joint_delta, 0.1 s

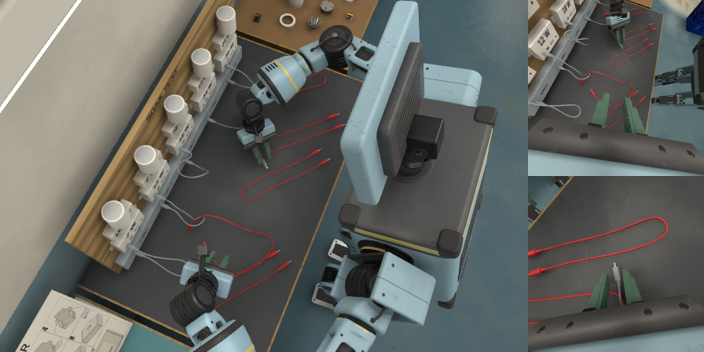R joints 93 28 -96 82 108 -73 -92, 445 -85 32, -38 33 -87, 65 76 0, 24. L joints 133 83 -105 116 127 -72 -56, 399 311 291, 7 -63 -77, -100 -9 -2, 24. Torso joints 459. Base. Camera 219 489 1446, 13 -34 -93, -92 -39 1

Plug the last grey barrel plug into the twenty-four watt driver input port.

R484496498493487516501500
